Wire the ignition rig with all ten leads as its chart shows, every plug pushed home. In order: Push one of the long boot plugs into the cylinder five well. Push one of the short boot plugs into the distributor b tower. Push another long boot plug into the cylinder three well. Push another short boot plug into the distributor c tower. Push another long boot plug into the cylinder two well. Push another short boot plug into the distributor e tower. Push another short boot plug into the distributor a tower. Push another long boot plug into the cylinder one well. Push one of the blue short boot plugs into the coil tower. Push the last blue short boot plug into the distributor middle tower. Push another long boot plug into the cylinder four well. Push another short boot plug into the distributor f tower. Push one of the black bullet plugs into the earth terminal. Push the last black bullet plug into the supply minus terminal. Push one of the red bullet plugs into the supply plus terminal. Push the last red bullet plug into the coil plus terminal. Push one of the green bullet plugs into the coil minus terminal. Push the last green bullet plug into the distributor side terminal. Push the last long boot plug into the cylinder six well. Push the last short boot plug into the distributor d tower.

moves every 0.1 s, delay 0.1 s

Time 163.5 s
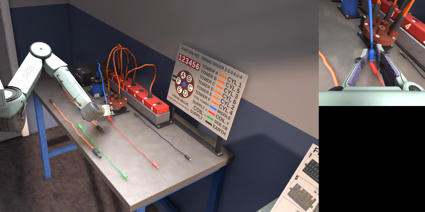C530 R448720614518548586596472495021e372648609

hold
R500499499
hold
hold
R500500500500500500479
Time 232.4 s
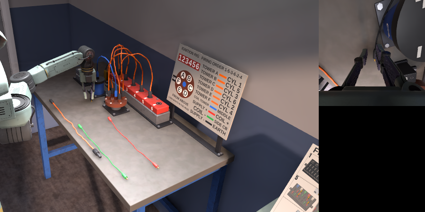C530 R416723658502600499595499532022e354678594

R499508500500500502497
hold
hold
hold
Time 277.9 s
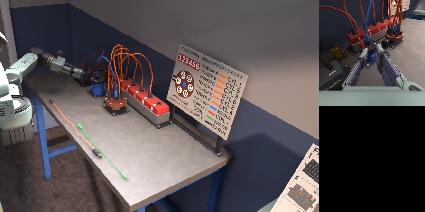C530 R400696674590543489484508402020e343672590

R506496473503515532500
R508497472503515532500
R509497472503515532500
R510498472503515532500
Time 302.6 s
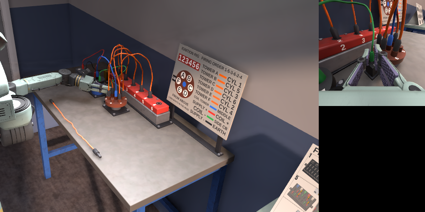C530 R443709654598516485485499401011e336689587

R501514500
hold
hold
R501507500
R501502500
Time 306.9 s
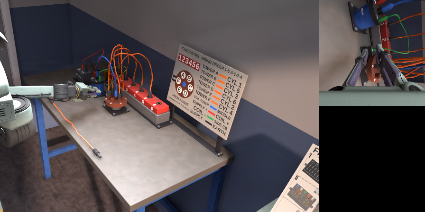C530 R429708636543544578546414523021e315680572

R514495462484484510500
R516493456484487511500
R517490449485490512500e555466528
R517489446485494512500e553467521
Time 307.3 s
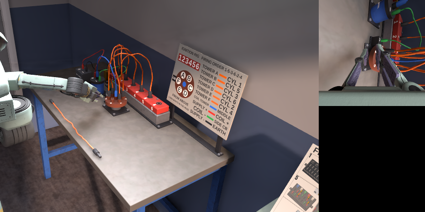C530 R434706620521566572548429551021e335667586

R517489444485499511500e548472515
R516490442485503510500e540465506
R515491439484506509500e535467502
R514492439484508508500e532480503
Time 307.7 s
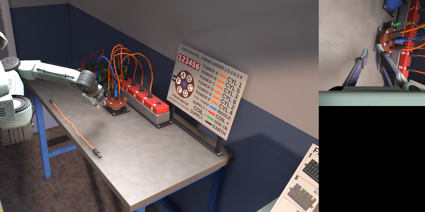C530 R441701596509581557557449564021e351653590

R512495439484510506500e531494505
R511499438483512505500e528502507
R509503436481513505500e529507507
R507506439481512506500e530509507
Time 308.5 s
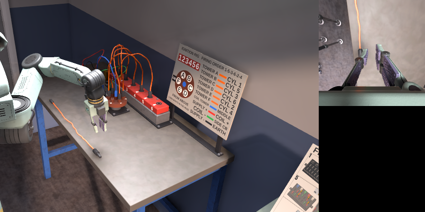C530 R448705546503600508581493558021e377658595

R502525471493502502500e519511501
R501521484
R501513494
R501507498
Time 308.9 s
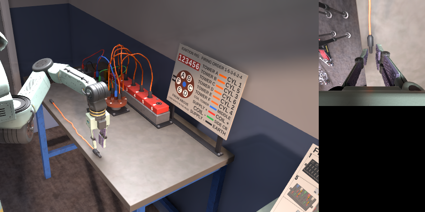C530 R449714535500600500583500556021e382662596

R501504499
hold
hold
hold
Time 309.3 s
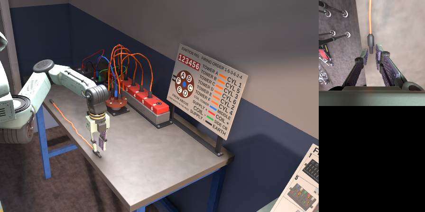C530 R449716535500600500583500556020e382663596

R496505506501499501509
R491511512501497501500
R489517514
R490518512501498500500
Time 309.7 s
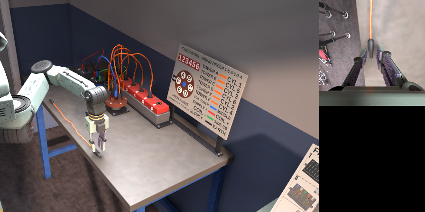C530 R446720539499600500581500558030e377666596

R494515508
R497511504
hold
R500501501
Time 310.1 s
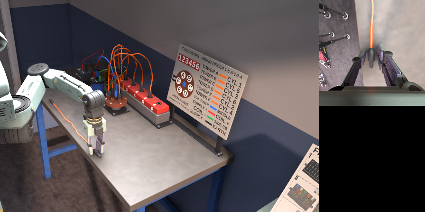C530 R444725541499600501581500559030e374668597

hold
R500500500
R500500500500500500471
hold
hold
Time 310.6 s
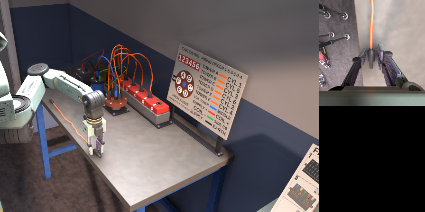C530 R444725541499600502581500559025e374668597

hold
hold
hold
hold
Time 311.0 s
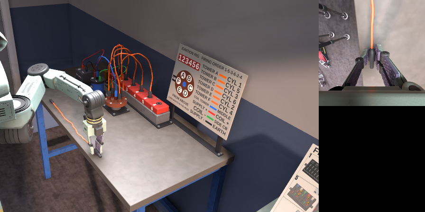C530 R444725541499600501581500559019e374668597

hold
R500497500
R500492500
R503482500e503489498
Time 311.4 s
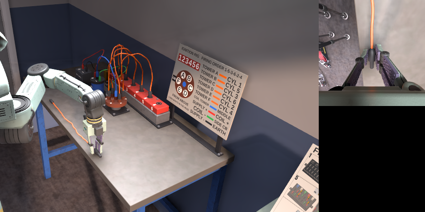C530 R444723541499600501581500559018e374668597

R508472501e507483497
R521465504501502498500e514480496
R535462507504504495500
R543466510509507489500
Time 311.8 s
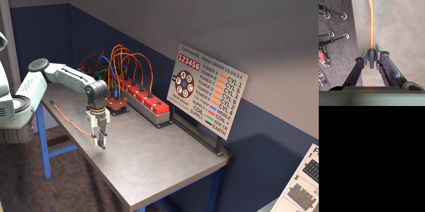C530 R452710543502600504582496557018e380660595

R547471512513511483500
R547476514516513480500e511486495
R546481516518513481500e509486495
R544485519520514484500e508488496
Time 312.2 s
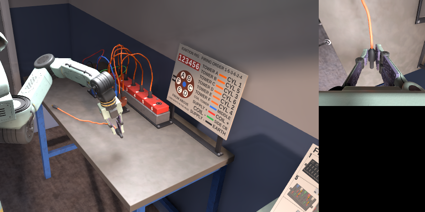C530 R472699549528593522586465538018e386654593

R541488522522514486500e507490496
R537491524524514488500e505488495
R533493525526514490500e505491496
R528495527528513493500e508504500
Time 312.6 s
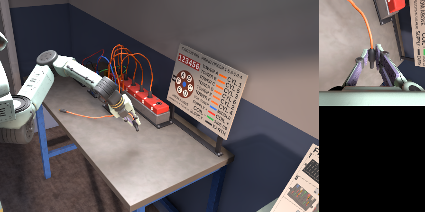C530 R487695559548576543583445505018e390649591

R524497527529512495500e508504500
R519498526531511498500e508505500
R515497526532510499500e507503499
R509498524531508501500e505506501
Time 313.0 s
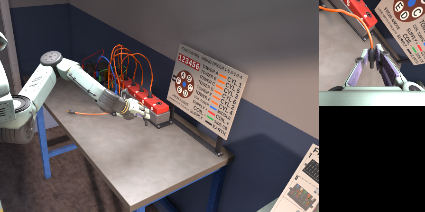C530 R496693570558552563580448469018e393651591

R505497523532506502500e505502500
R500495521533505503500e505495497
R496493520534503504500e505497498
R494492522533499505500e507497498
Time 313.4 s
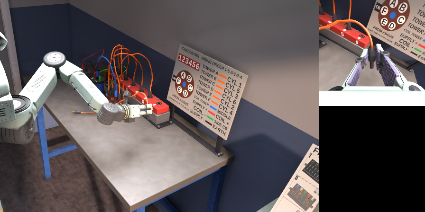C530 R496691579561522576578473444018e395650591

R496495525530496506500e508504500
R506499536523495505500e507507500
R518503545514495503500
R527504549507497501500
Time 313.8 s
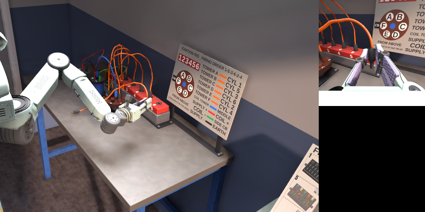C530 R498690594556499583583498444018e398653591

R530502547
R526501538
R520500529
R512501518
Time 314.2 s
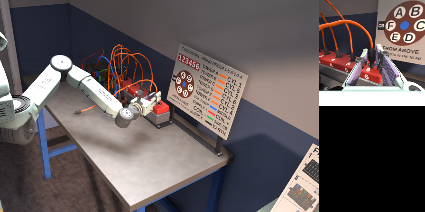C530 R509691610555497584584500445018e399655591

R507501511
R505500507
R504500505
R502500503
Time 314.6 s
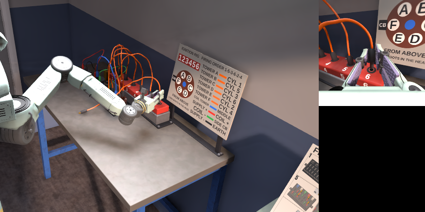C530 R511691614555498584584500445018e400656591

hold
hold
hold
hold
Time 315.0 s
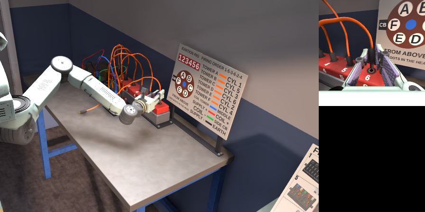C530 R511691614555498584584500445018e400656591

R500502500
R499505500
R499507500
R499507500e501500500
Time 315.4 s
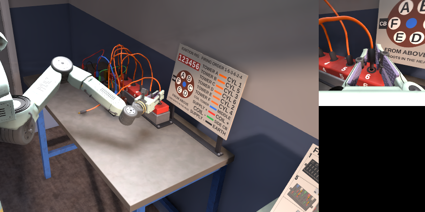C530 R511693614555498584584499445018e400657592

R500507500
R500506500500500501500
R500506500
hold
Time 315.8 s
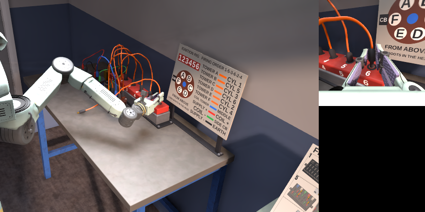C530 R511695614555498583583500445018e401657592

R500500500
hold
hold
hold
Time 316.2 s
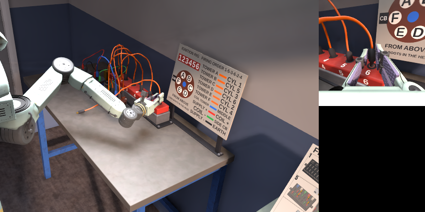C530 R511695614555498583583500445018e401658592

R500505500
R500510500
R500514500
R500516501
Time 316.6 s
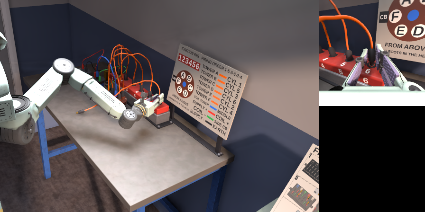C530 R511698614555497583584500445018e401660592

R500517501
R501520501
R501518501
hold
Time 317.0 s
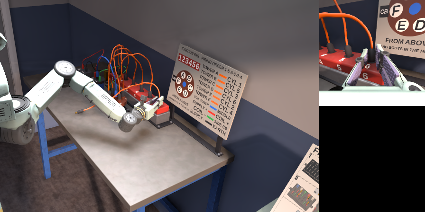C530 R511700614555497584584499445019e402662592

hold
R500507501
R500502501
R500500501
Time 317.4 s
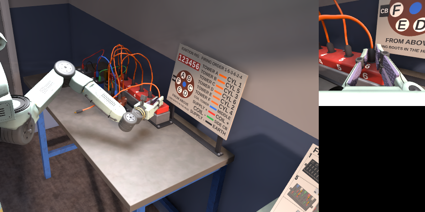C530 R511700614555498583583500445019e402661592

R500498500
R500497500
hold
hold
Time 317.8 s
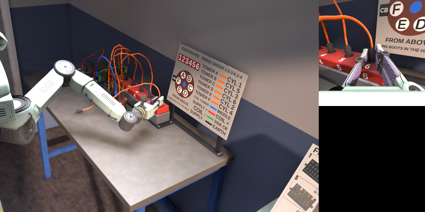C530 R511700614555499583583500445019e401661592

R500498500501500499510
R500499500501500499508
hold
hold
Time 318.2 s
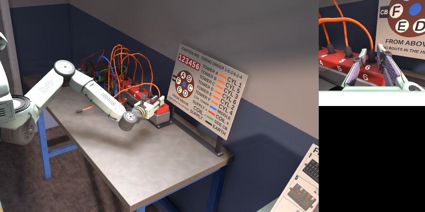C530 R511700614555498583583500445027e402661592

hold
hold
hold
hold
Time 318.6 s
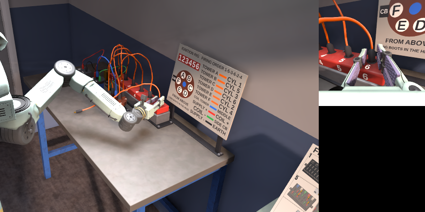C530 R511700614555498583583500445027e402661592

hold
hold
hold
hold
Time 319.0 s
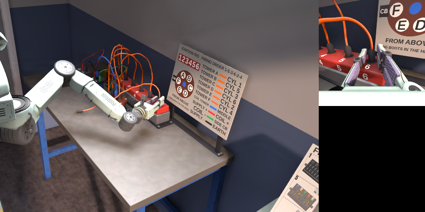C530 R511700614555498583583500445027e402661592

hold
hold
R498497497
R495495493
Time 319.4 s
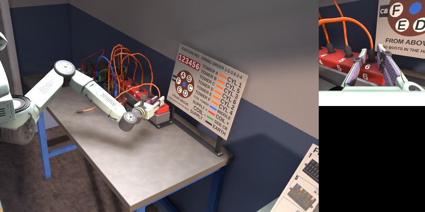C530 R511700614555498583583500445027e401661592

R489495484
R482498475e497492499
R474499462
R468499453500501500500
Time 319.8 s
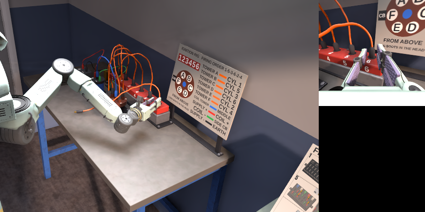C530 R504698603555498583583500445027e400658592

R472499454498507500500
R480498463497514500500
R490498475497520499500
R497499483497525499500e448498507
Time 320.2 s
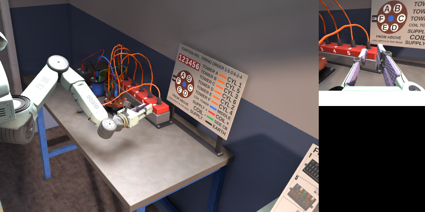C530 R495698587569500572572498431027e391654593

R502500487497527500500e444501505
R504499488498527501500e447498501
R506498488500526502500e451503500
R507499489502525503500e456508500
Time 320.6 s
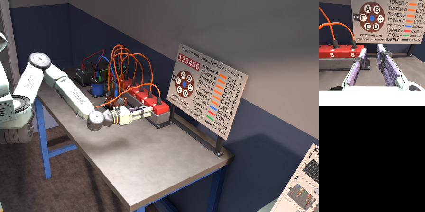C530 R497697582591502542542496409027e370655594

R507499490504525505500
R508498490507525507500
R509498489509524509500
R509498490511524511500
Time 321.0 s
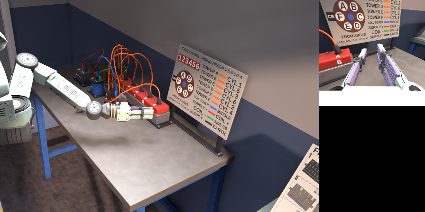C530 R501696578599509510509507401027e359655592

R509497491514523512500
R510496491516522514500
R511494489517520515500
R511493488519520517500
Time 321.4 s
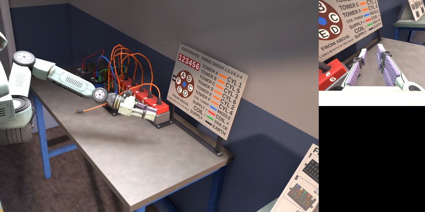C530 R505695574594530484476526407027e361651591

R511491487520518519500e528470492
R510490486520516520500e532470490
R508488484520513520500e533472489
R505487484520511520500e533475488
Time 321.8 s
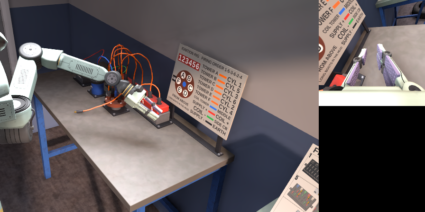C530 R509691568576560476445539426027e373639588

R499486486520507521500e531474485
R491485489519502521500e526474483
R478487497518497520500e514481487
R465490505517493519500e504491494
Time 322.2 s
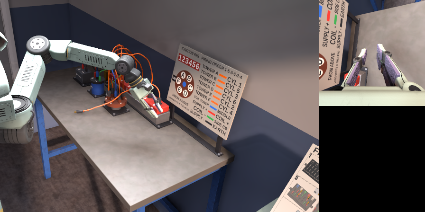C530 R505685563553584492431538439027e383630582

R452497516515490517500e491504503
R444502524512488515500e481516511
R442507530508487512500e475529518
R440511533506485511500e473540522
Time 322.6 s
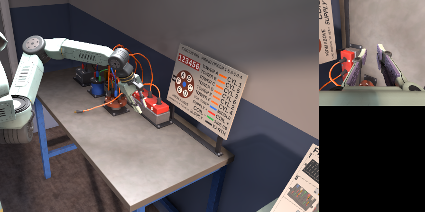C530 R484684572534593514433534434027e376635586

R440514535504484510500e473546521
R441515536502484510500e469536513
R442516536499483509500
R444517536498482508500
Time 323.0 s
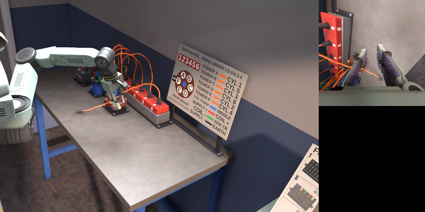C530 R459689586518596523446529421027e362649591

R444518535496481508500
R445519536494479507500e461499489
R445520537493478506500e462501488
R447521537492477505500e465506489
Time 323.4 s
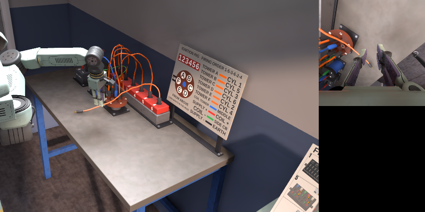C530 R436697601502598519469519407027e345650587

R449522535490477503500
R450523535489476502500
R454525532490479501500
R461525527493485501500
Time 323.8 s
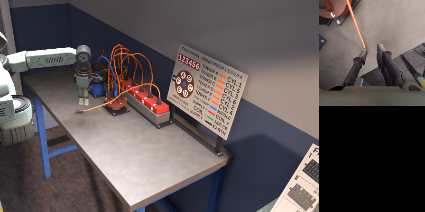C530 R415706615496600503501503400027e333657583

R472523519496492501500
R483519511
R492512505
R497508502501500500500
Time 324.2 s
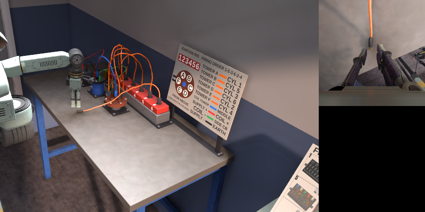C530 R407714620496600499508499400027e329662581

hold
hold
hold
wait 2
R506506500500502498500
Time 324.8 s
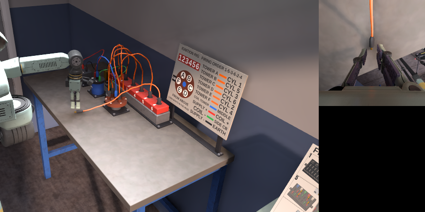C530 R407715621496600500508500400027e328662581

R513512501500503496500
R515518501500503497500
R513520501500502498500
R509517500
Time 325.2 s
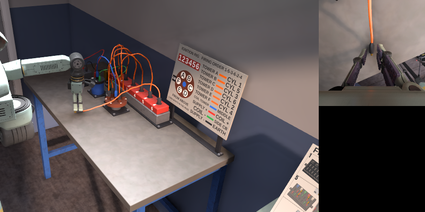C530 R411721621499600500505500400027e330666583

R504511500
R502505500
hold
hold
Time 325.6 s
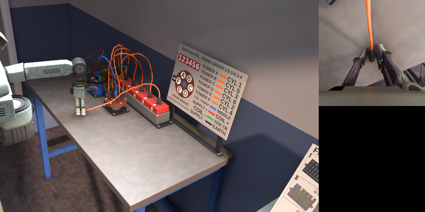C530 R413725621500600500504500400027e331668584

hold
R500500500500500500473
hold
hold
hold
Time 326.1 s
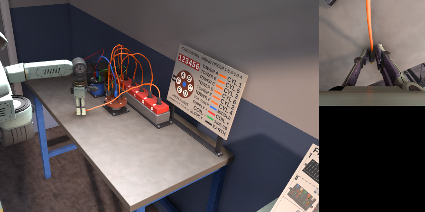C530 R413725621500600500504500400016e331668584

hold
hold
hold
hold
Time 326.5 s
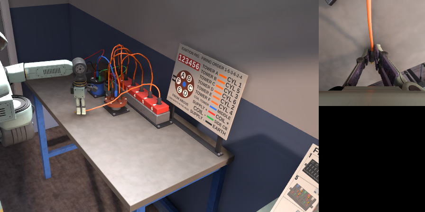C530 R413725621500600500504500400014e331668584

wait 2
R500497500
R500491500
R500480500500500499500
R500469500500499497500
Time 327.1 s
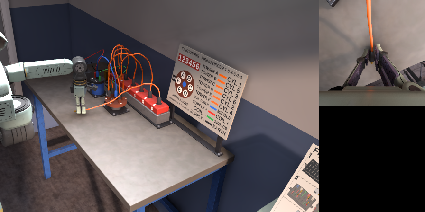C530 R413721621501600500504500400014e331666583

R502456500499495490500
R506448499498490481500
R512448497497488475500
R519454494496488472500
